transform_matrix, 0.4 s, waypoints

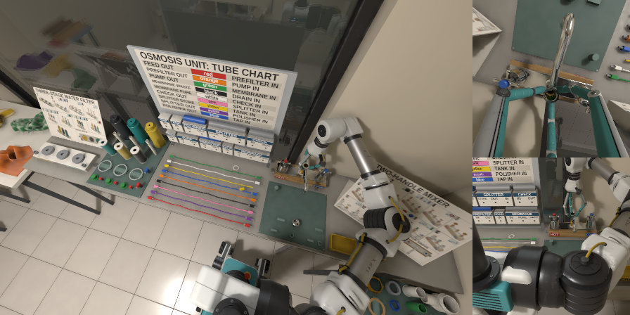R 646 -142 122, -1 1 -100, 17 99 0, 26, tips 0 -19 198, 16 10 199, -18 11 199. Base. Camera 99 17 975, 47 19 -86, 36 -93 -1
matrix: -0.985 0.170 -0.012 0.646 0.170 0.985 0.006 -0.142 0.013 0.004 -1.000 0.122; gripper: 0.026; thumb: 0.000 -0.019 0.198; index: 0.016 0.010 0.199; middle: -0.018 0.011 0.199
base: 0.000 0.000 0.000

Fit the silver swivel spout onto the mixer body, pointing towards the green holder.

matrix: -0.985 0.170 -0.015 0.646 0.170 0.985 0.005 -0.143 0.016 0.003 -1.000 0.113; gripper: 0.034; thumb: 0.000 0.011 0.186; index: -0.028 -0.013 0.175; middle: 0.025 -0.014 0.177
